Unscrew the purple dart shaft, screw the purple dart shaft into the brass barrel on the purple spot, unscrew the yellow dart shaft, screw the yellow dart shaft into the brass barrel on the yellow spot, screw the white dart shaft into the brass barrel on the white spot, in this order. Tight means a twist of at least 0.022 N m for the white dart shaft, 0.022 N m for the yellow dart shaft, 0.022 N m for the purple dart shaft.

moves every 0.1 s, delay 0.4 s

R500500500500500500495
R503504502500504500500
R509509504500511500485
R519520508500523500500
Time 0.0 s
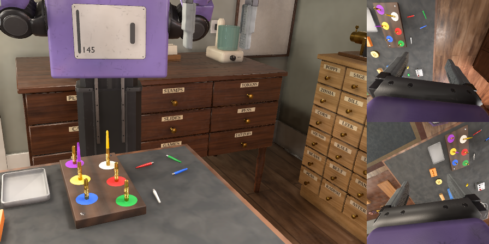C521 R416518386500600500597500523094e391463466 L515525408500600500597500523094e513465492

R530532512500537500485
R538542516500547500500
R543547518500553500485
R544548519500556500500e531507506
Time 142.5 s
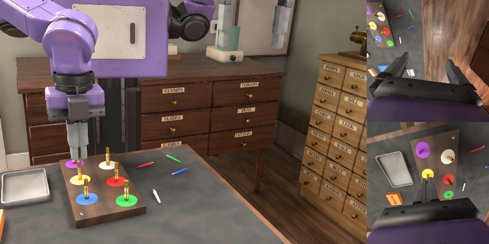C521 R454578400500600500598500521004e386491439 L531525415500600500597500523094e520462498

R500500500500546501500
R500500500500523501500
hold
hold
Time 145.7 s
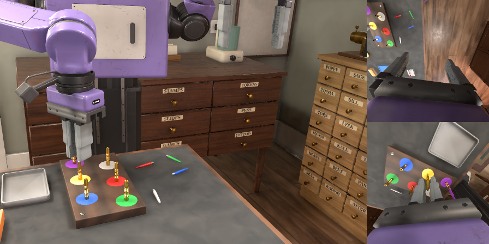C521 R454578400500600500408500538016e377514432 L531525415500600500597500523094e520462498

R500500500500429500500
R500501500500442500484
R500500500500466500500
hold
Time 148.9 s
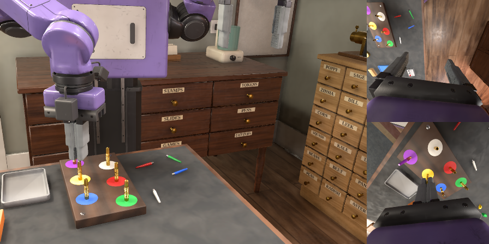C521 R454578400500600500594500466004e390487442 L531525415500600500597500523094e520462498

hold
hold
R500500501501500500512
hold
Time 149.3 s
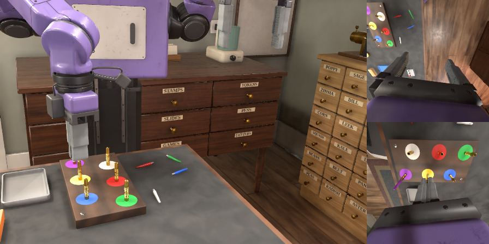C521 R454578400500600500555500417004e395483445 L531525415500600500597500523094e520462498

hold
R500499500500499500500
R500500500500495500500
R500500500500475500500
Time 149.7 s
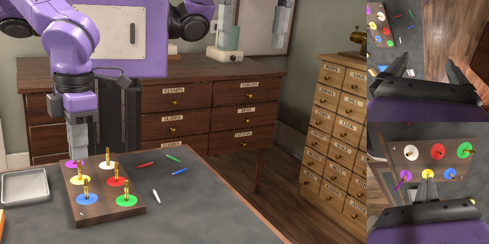C521 R454578400500600500554500416004e395483445 L531525415500600500597500523094e520462498

R500500500500451500500e485513488
R500500500500435500500
R500500499500430500500e479521485
R500500500500429500500
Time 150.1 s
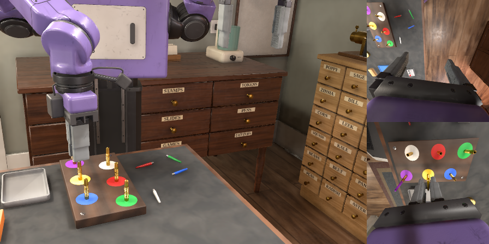C521 R454578401500600500558500418016e394483445 L531525415500600500597500523094e520462498

R500500500500428500500e482523488
R500500500500428500500
R500500500500429500500e486523490
R500500500500429500500
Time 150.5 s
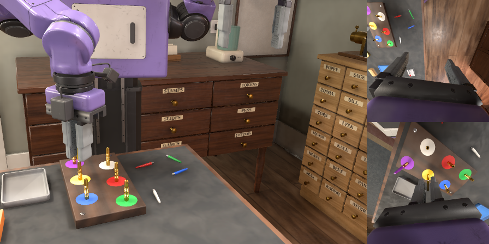C521 R454578401500600500599500483016e387490440 L531525415500600500597500523094e520462498

R500500500500429500500e488522492
R500500500500429500500
R500500500500429500500e491523493
R500500500500429500500
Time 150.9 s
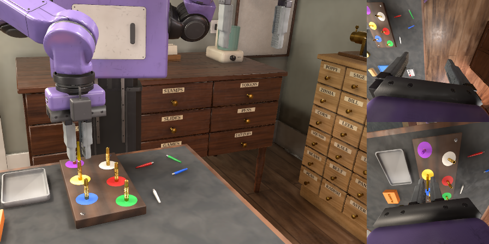C521 R454578400500600500574500567016e382498436 L531525415500600500597500523094e520462498

R500500500500429500500
R500500500500429499500e493520496
R500500500500429499500
R499501500500429500500e496523496
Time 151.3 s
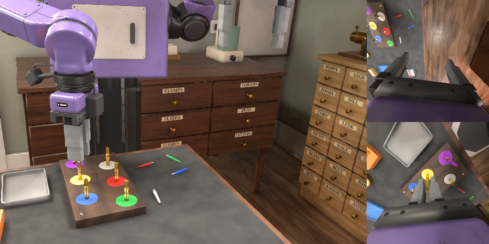C521 R454578400500600500505500600016e380504434 L531525415500600500597500523094e520462498

R500500500499429500500
R500500500500429500500e496522498
R500500500500429500500
R500501500500428500500e498519499
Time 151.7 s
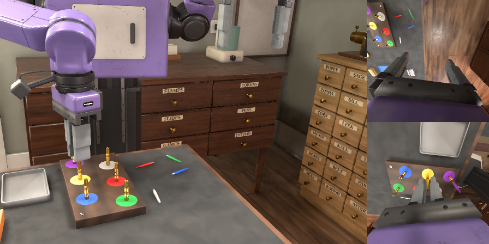C521 R454578400500600500426500567016e377511433 L531525415500600500597500523094e520462498

R500500500500428500500e499520499
R500500500500429499500
R500500500500433500484
R500500500500454500500e501511500
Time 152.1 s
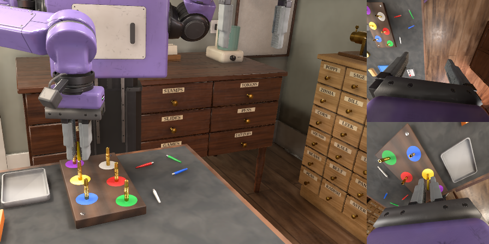C521 R454578400500600500401500484016e376519432 L531525415500600500597500523094e520462498

R500500501500477500500
hold
R500500501500504500500
R500500501500525500500
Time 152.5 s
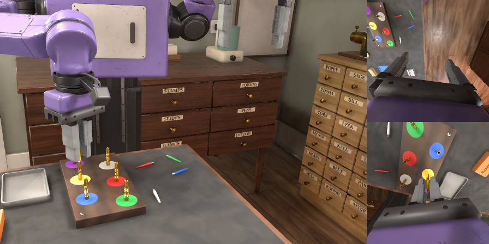C521 R454578400500600500459500409004e376526432 L531525415500600500597500523094e520462498

R500500501500549500500e500487500
R500500501500565500500
R500501501500570500500e502483500
R500501500500571500500
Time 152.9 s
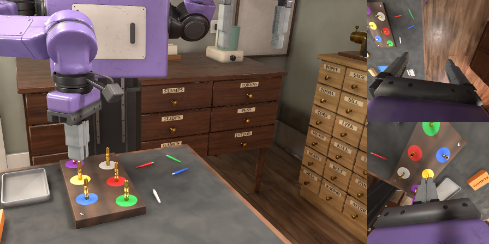C521 R454578400500600500466500406004e376526432 L531525415500600500597500523094e520462498

R500501500500571500500e502484501
R500501500500572500500
R500500500501571500500e502483502
R500500500501571500500
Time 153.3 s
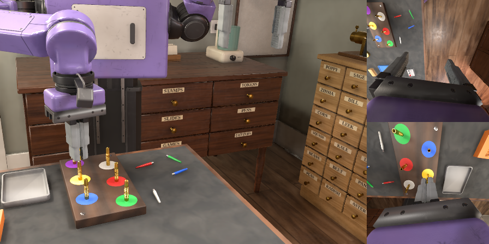C521 R454578400500600500409500458004e376520432 L531525415500600500597500523094e520462498

R500500500501571500500e504481503
R500500501500572501500
R500500501500572501500e506481504
R500500501500571501500
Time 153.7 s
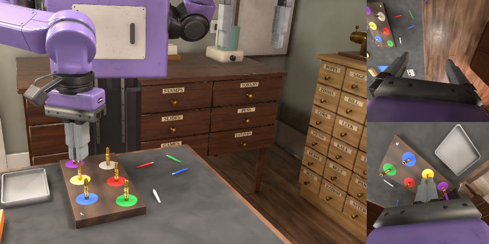C521 R454578400500600500406500535004e376514432 L531525415500600500597500523094e520462498

R500500501500571500500e507481505
R500500501500571500500
R500500501501571500500e510481506
R500500501501571500500
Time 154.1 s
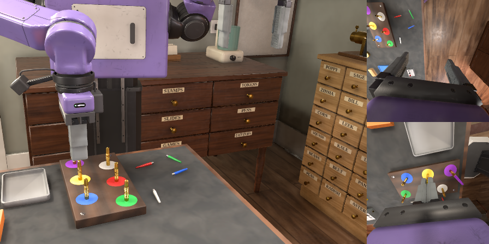C521 R454578400500600500480500598004e379505434 L531525415500600500597500523094e520462498

R500500501501571500500e511480508
R500500501500571500500
R500500501500571500500e514480510
R500500501500571500500
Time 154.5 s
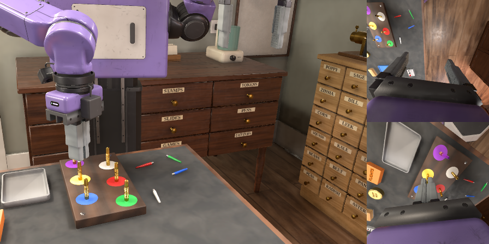C521 R454578400500600500564500577004e382498436 L531525415500600500597500523094e520462498

R500500501500571500500e517481512
R500500501500571500500
R500500501500567500500e519483513
R500500501500547500500
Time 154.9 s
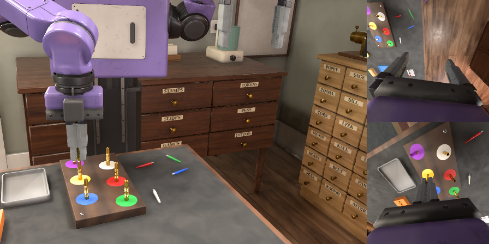C521 R454578400500600500600500510004e386492439 L531525415500600500597500523094e520462498

hold
R500500501500506500500
hold
hold
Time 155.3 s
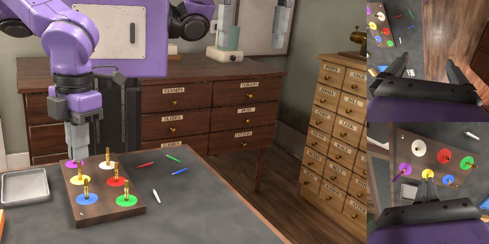C521 R454578400500600500564500423004e394484444 L531525415500600500597500523094e520462498

R500500501500500500512
hold
hold
hold
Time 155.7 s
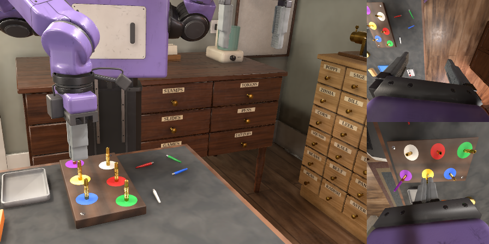C521 R454578400500600500555500416004e395483445 L531525415500600500597500523094e520462498

R500500499501495500500
R500500500501475500500
R500500500500451500500e485514489
R500500500500435500500
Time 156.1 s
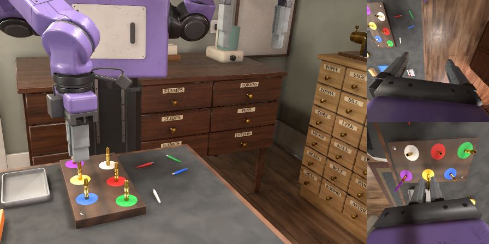C521 R454578401500600500555500416016e395483445 L531525415500600500597500523094e520462498

R500500500500430500500e480521486
R500500500500429500500
R500500500500428500500e483522488
R500500500500428500500
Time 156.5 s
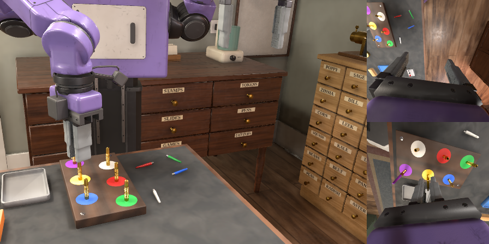C521 R454578401500600500588500452016e390487442 L531525415500600500597500523094e520462498

R500500500500429500500e486523490
R500500500500429500500
R500500500500429500500e488523492
R500500500500429500500
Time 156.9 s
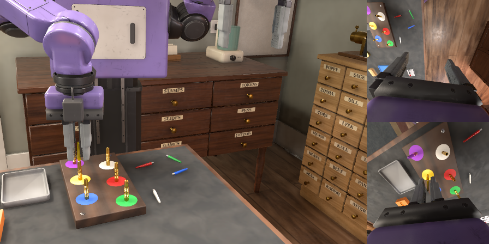C521 R454578401500600500592500539016e384495438 L531525415500600500597500523094e520462498

R500500500500429500500e492523493
R500500500500429500500
R500500500500429500500e493522495
R500501500500429499500
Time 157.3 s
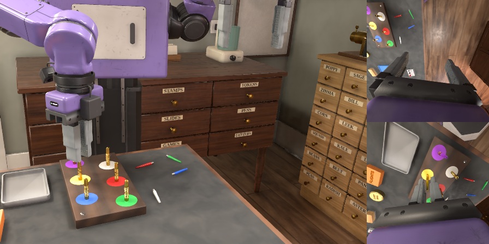C521 R454578400500600500538500593016e381500436 L531525415500600500597500523094e520462498

R500501500500429499500e495521496
R500500500500429500500
R500500500499429500500e498520497
R500500500499429500500
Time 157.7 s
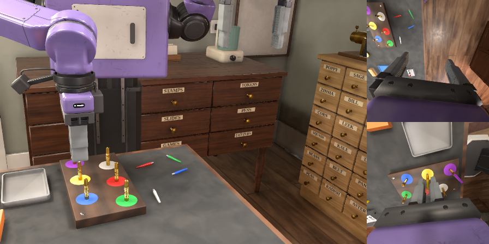C521 R454578400500600500452500588016e378508433 L531525415500600500597500523094e520462498

R500500500500429500500e498523498
R500500500500429500500
R500500500500428500500
R500500501500428500500e499519500 Le499500500
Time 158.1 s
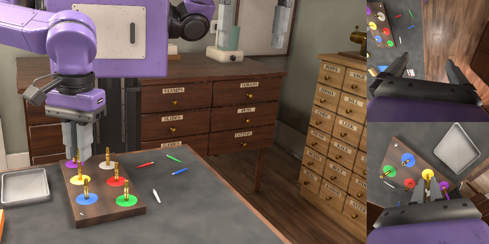C521 R454578400500600500400500506016e376517432 L531525415500600500597500523094e520462498

R500500501500433500484
R500501501500454500500
hold
R500501501500494500500
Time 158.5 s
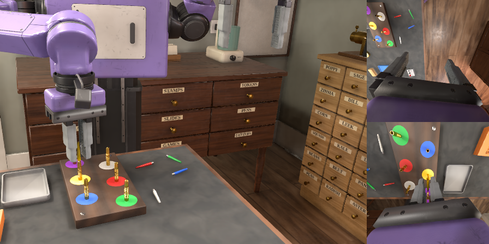C521 R454578400500600500433500425016e376524432 L531525415500600500597500523094e520462498

R500501501501503500500
R500501501501525500500e500497500
R500501501500549500500
R500501501500566500500
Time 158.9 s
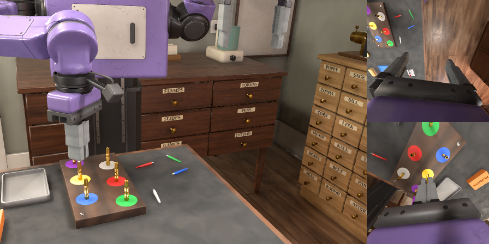C521 R454578400500600499469499405004e376527432 L531525415500600500597500523094e520462498

R500501501500571500500e501482500
R500501500501572500500
R500501500500572500500e502483501
R500501500500572500500
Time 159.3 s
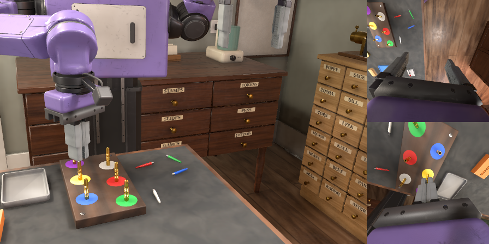C521 R454578400500600500428500430004e376523432 L531525415500600500597500523094e520462498

R500501500500571500500e503481502
R500501500501571500500
R500501500501571500500e503482503
R500501501500571501500
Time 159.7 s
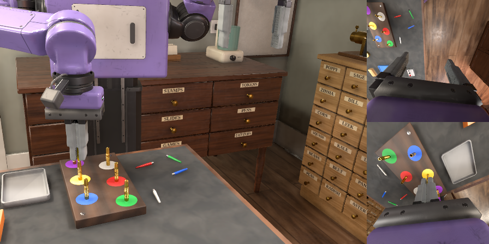C521 R454578400500600500400500502004e376518432 L531525415500600500597500523094e520462498

R500501501500571501500e505481504
R500501501500571501500
R500501501501572500500e507481505
R500501501501572500500
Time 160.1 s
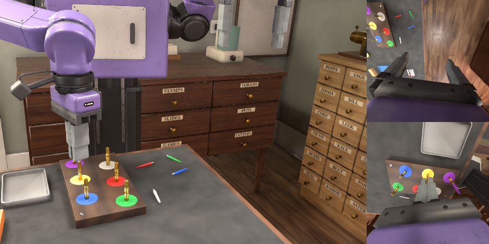C521 R454578400500600500448500585004e378509433 L531525415500600500597500523094e520462498

R500501501501571500500e508482506
R500501501500571500500
R500501501500571500500e511480508
R500501501500571500500
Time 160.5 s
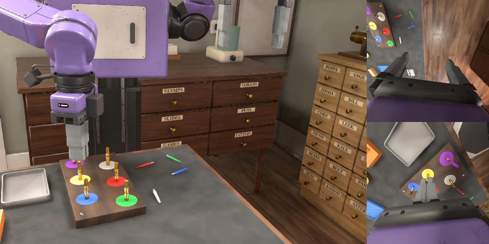C521 R454578400500600500524500597004e380504435 L531525415500600500597500523094e520462498

R500501501501571500500e514480510
R500501501501571500500
R500501501500571500500e517481512
R500501501500571500500
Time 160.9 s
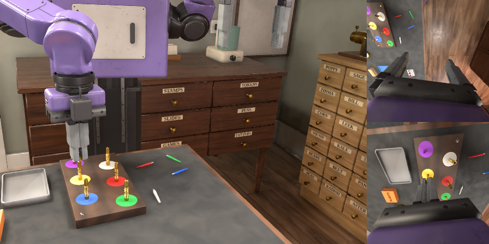C521 R454578400500600499595500532004e384494438 L531525415500600500597500523094e520462498

R500500501500567500500e518483513
R500500501500547500500
hold
R500500501500506500500
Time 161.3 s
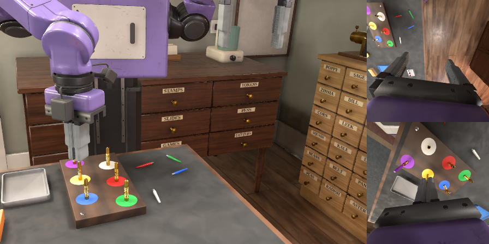C521 R454578400500600500589500455004e389488441 L531525415500600500597500523094e520462498

hold
hold
R500500501501499500512
hold
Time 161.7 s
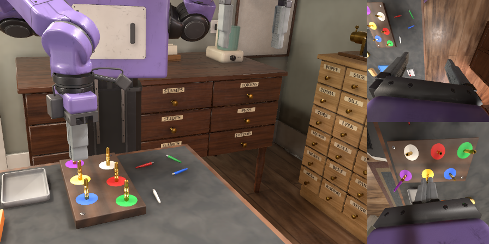C521 R454578400500600499555499416004e394483445 L531525415500600500597500523094e520462498

hold
R500500500500500500500
R500500500500496500500
R500500500500475500500
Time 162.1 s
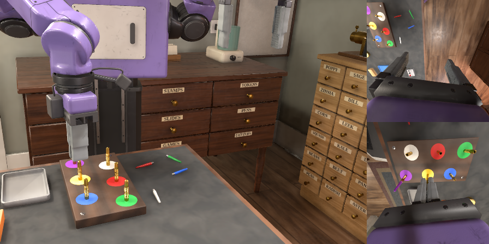C521 R454578401500600500555500417016e394484444 L531525415500600500597500523094e520462498

R500500500500451500500e486513489
R500500500500435500500
R500501500500430500500e481521486
R500500500500429500500
R500500500500429500500e483523488
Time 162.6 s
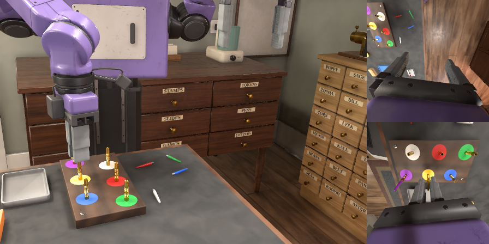C521 R454578401500600500569500427016e392486443 L531525415500600500597500523094e520462498

R500500500500429500500
R500500500500429500500e486523490
R500500500500429500500
R500500500500429500500e488523492
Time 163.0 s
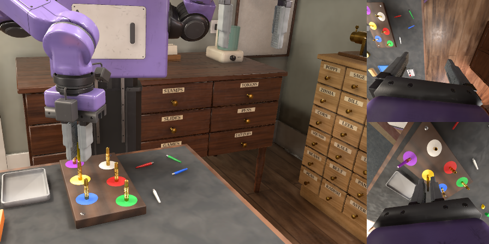C521 R454578401500600500600500495016e387491439 L531525415500600500597500523094e520462498

R500501500500429500500
R500501500500429500500
R500500500500429500500e492521495
R500500500500429500500
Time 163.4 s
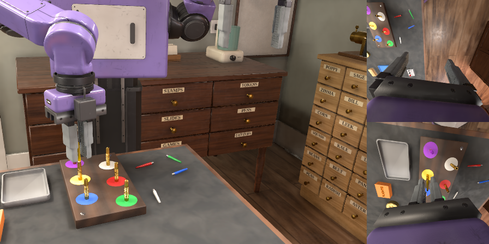C521 R454578401500600500558500582016e381501435 L531525415500600500597500523094e520462498

R500500500500429500500e493522496
R500500500500429500500
R500500500500428500500e495522497
R500500500500428500500
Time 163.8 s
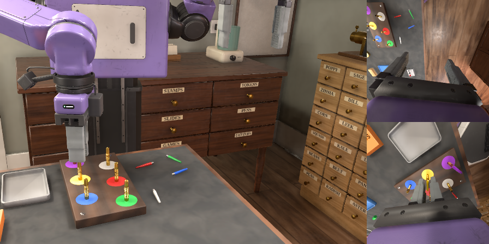C521 R454578400500600500472500596016e378509433 L531525415500600500597500523094e520462498

R500501500500429500500e497521498
R500501500500429500500
R500501501500429499500e497519499
R500500500500429499500e498520499
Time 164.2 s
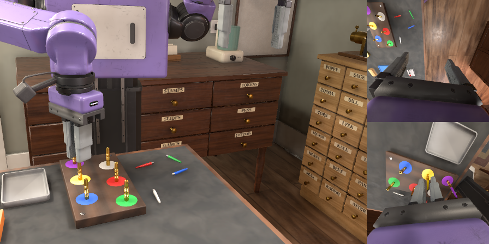C521 R454578400500600500408500538016e377516432 L531525415500600500597500523094e520462498

R500500501500429500500
R500500500500433500484e501518500
R500500500500453500500
R500500500
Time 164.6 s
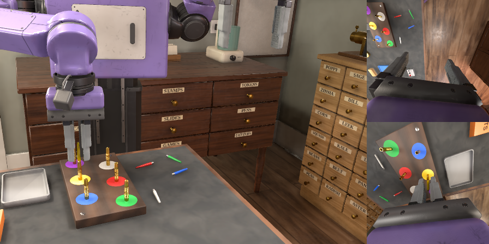C521 R454578400500600500412500452016e376523432 L531525415500600500597500523094e520462498

hold
R501500501500504500500
R501500501500525500500
R501500501500549500500e499489500
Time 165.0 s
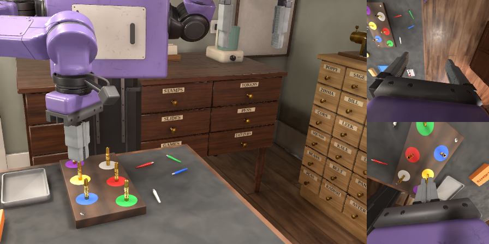C521 R454578400500600500467500406004e376527432 L531525415500600500597500523094e520463498

R501500501500565500500
R500500500500570500500e501484500
R500500500500571500500
R500500500500571500500e501483501
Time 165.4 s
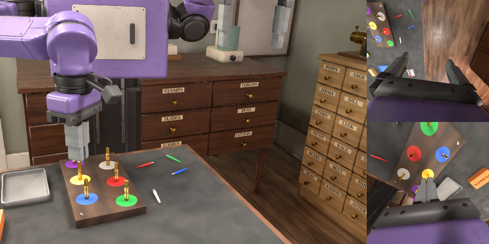C521 R454578400500600500460500408004e376526432 L531525415500600500597500523094e520463498

R500500500500572500500
R500500500500572500500e502482502
R500500500500571500500
R500500500500571500500e504480503
